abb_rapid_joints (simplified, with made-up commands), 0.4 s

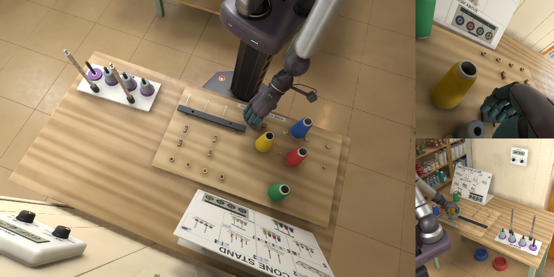R joints -93 41 -42 124 135 -11 -68, 352 283 75, 0 0 -100, 100 -10 0, 51, tips 15 14 124, 21 80 125, 4 80 126, -12 80 122, -27 83 109. Torso joints 754. Base. Camera 764 361 871, -27 -20 -94, -65 76 2
MoveAbsJ [-93.4,41.4,-41.8,123.9,135.1,-10.9,-67.9], v10, fine, tool0;
g_MoveTo 50.9;
Set_thumb [15.1,13.7,124.2];
Set_index [21.3,79.7,125.3];
Set_middle [3.8,79.6,125.7];
Set_ring [-12.1,79.9,121.7];
Set_little [-27.4,82.6,108.8];
Set_torso [754.5];
Set_base [0.0,0.0,0.0];

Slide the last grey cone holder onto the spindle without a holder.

MoveAbsJ [-94.4,47.9,-42.7,123.4,135.1,-6.2,-63.9], v80, fine, tool0;
g_MoveTo 37.3;
Set_thumb [15.2,20.7,124.2];
Set_index [21.3,72.3,125.3];
Set_middle [3.8,70.7,125.7];
Set_ring [-12.1,72.6,121.8];
Set_little [-27.4,73.5,108.9];
Set_base [-0.1,0.1,0.0];
